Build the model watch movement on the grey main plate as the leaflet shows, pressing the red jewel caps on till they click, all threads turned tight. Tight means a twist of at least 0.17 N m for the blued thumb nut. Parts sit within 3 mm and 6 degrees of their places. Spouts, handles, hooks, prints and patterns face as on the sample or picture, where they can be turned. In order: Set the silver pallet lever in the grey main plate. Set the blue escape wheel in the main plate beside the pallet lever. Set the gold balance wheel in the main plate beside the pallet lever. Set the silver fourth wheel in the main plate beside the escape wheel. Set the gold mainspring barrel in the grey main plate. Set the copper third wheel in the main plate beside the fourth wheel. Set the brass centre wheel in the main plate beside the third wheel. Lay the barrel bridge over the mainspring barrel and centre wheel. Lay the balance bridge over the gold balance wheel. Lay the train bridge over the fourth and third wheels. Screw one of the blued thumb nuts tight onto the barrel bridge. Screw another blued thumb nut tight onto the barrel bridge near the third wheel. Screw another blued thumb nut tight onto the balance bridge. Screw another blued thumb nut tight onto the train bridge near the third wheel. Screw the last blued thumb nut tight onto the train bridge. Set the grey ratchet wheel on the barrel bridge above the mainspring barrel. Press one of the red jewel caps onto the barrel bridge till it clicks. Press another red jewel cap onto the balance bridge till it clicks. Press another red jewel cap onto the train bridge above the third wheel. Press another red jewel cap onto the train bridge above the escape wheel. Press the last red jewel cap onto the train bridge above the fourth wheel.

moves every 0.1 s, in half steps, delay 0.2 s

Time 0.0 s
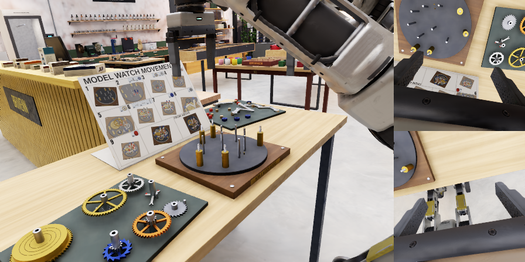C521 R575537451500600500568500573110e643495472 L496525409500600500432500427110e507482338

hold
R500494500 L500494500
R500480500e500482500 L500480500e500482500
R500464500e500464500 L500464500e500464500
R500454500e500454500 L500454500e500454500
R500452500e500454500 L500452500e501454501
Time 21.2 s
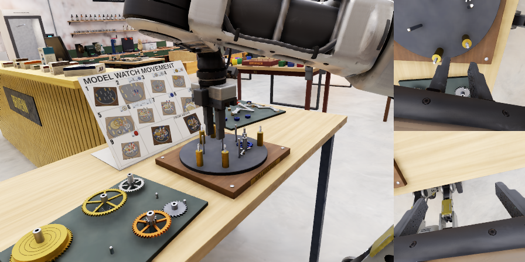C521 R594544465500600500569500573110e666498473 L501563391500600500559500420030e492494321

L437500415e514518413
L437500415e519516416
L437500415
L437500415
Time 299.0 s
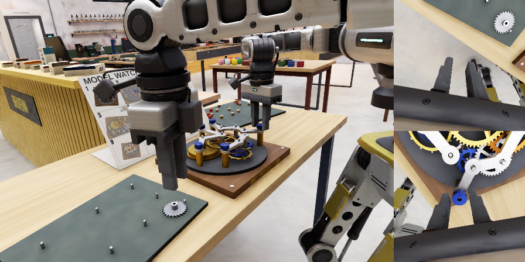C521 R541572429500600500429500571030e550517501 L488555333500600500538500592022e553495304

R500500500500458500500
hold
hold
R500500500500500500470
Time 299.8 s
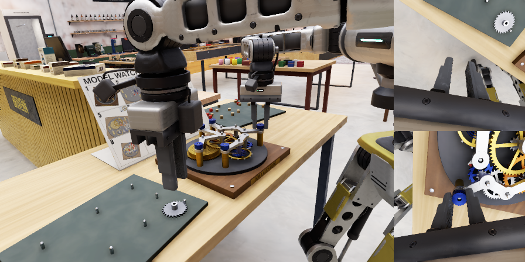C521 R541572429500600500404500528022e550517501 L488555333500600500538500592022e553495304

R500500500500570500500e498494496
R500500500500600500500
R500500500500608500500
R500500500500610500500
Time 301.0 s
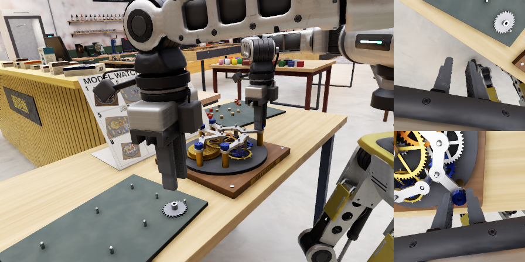C521 R541572429500600500572500569022e549517501 L488555333500600500538500592022e553496304

R501500499499612499500e500498497
R501500499500612500500
R501500499500610500500
R501500499500610500500
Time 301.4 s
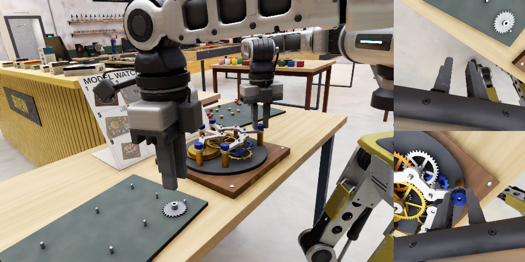C521 R541572429500600500598500482022e550518501 L488555333500600500538500592022e553496304

R501500499500612500500
R500500500500612500500
R500500500500612500500
R499500499500612500500e500498503
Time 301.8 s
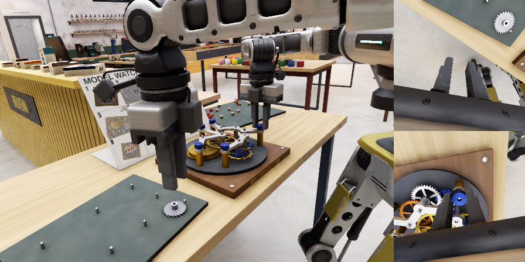C521 R541572429500600500562500422022e550519501 L488555333500600500538500592022e553496304

R499500499500612500500
R500500500500612500500
R500500500500610500500
R500500500500610500500
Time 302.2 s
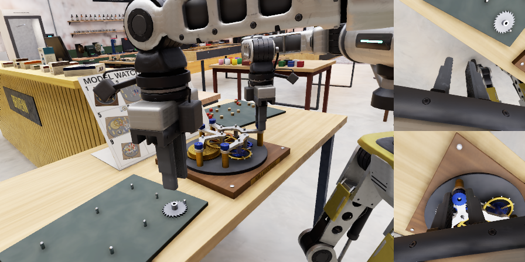C521 R541572429500600500484500401022e550519501 L488555333500600500538500592022e553495304

R500500500500612500500
R500500500500612500500e500498500
R500500500500612500500
R500500500500586500500
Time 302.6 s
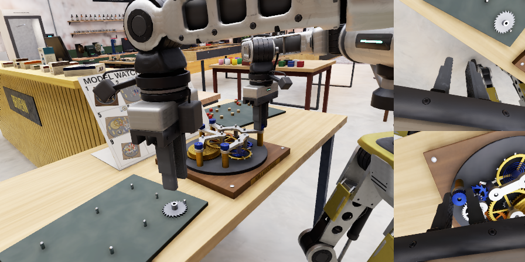C521 R541572429500600500411500454022e550520500 L488555333500600500538500592022e553495304

R500500500500542500500
hold
hold
R500500500500500500510
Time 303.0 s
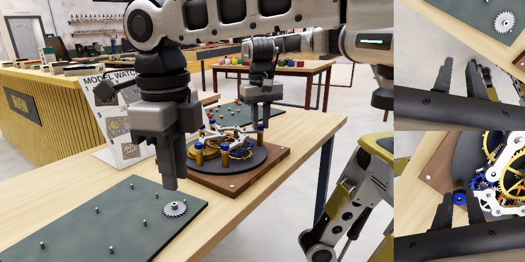C521 R541572429500600500402500482022e550521500 L488555333500600500538500592022e553495304

R500500500500500500509
hold
hold
R500500500500492500500
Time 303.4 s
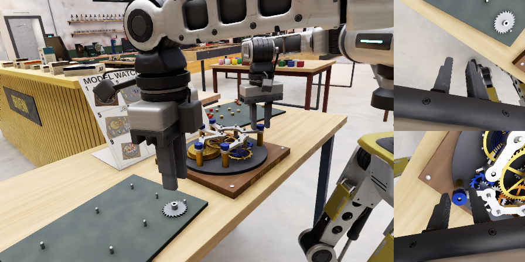C521 R541572429500600500402500482031e550521500 L488555333500600500538500592022e553495304

R500500500500454500500
R500500500500412500500
R500500500500394500500
R500500500500390500500
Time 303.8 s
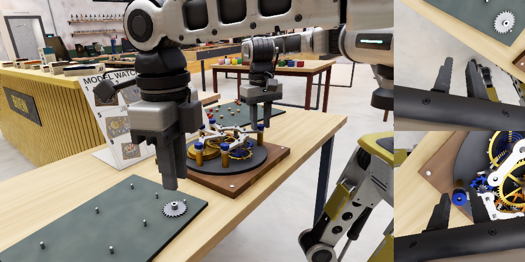C521 R541572429500600500413500450031e550521500 L488555333500600500538500592022e553495304

R500500500500388500500e499490499
R500500500500388500500
R500498500499388501500
R500500500500388500500
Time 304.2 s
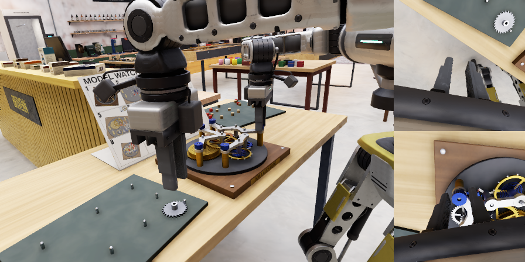C521 R541572429500600500478500403031e549519500 L488555333500600500538500592022e553496304

R500500500500390500500
R500500500500390500500
R500500500500388500500e500490503
R500500500500388500500
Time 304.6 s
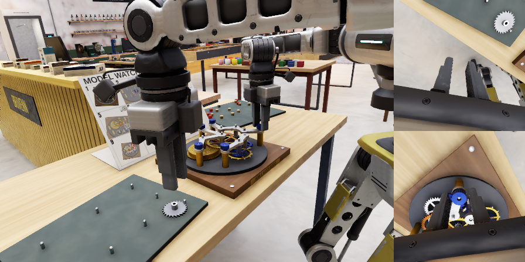C521 R541572429500600500565500424031e550519500 L488555333500600500538500592022e553496304

R500500500500390500500
R500500500500390500500
R500500500500388500500
R500500500500388500500
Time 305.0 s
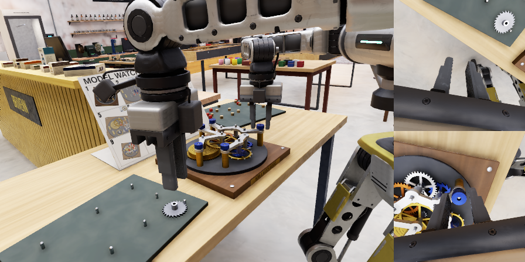C521 R541572429500600500599500486031e549518500 L488555333500600500538500592022e553496304

R500500500500388500500
R500500500500388500500e500494500
R500500500500390500500
R500500500500390500500
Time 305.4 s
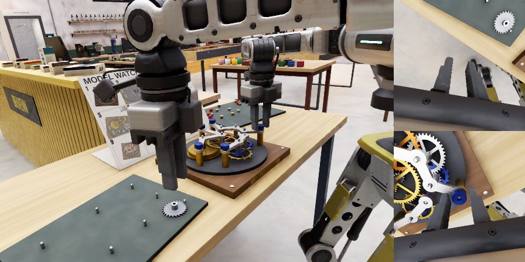C521 R541572429500600500576500564031e549518501 L488555333500600500538500592022e553495304

R500500500500388500500
R500500500500388500500
R500500500500390500500e500494500
R500500500500390500500
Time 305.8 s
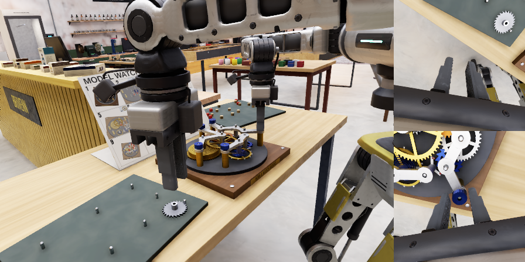C521 R541572429500600500504500600031e550518501 L488555333500600500538500592022e553495304

R500500500500388500500
R500500500500388500500
R499500501500388500500
R499500501500396500500
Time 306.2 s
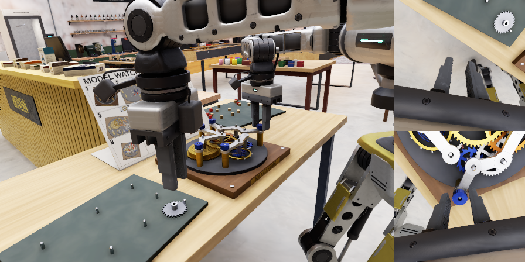C521 R541572429500600500429500571031e550517501 L488555333500600500538500592022e553495304

R500500500501436501500
R500500500501476501500
hold
R500500500500500500470
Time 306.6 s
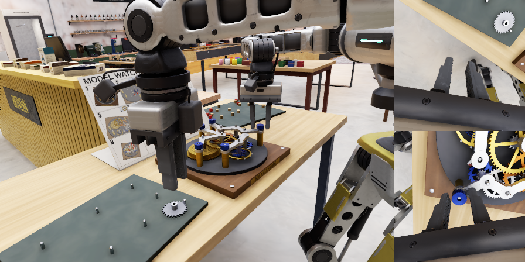C521 R541572429500600500404500527031e550517501 L488555333500600500538500592022e553495304

hold
hold
hold
R500500500500508500500e500492503
